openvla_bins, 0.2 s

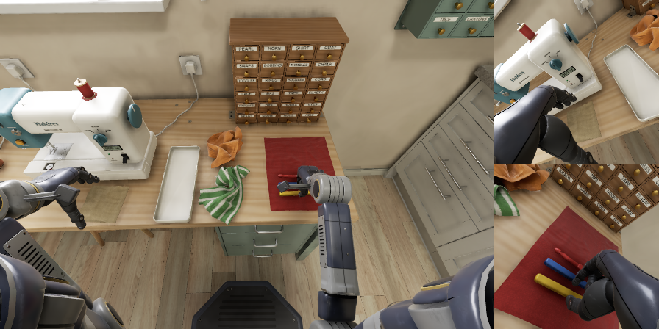R 176 82 725, 0 57 82, 2 -82 57, 7, tips 15 30 124, 15 63 126, 6 42 71, -10 42 62, -22 40 56. L -379 85 518, 0 57 82, 17 81 -56, 96, tips 15 12 123, 21 -106 124, 4 -106 125, -13 -107 122, -28 -104 102. Base. Head 0 55. Camera 903, 0 -57 -82

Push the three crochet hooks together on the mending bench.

129 124 125 128 128 128 21 128 128 128 128 128 128 128 128 129 128 128 129 128 128 128 128 128 128 128 128 128 255 128 128 128 128 128 128 128 128 128 128 128 128 128 128 128 128 128 128 128 128
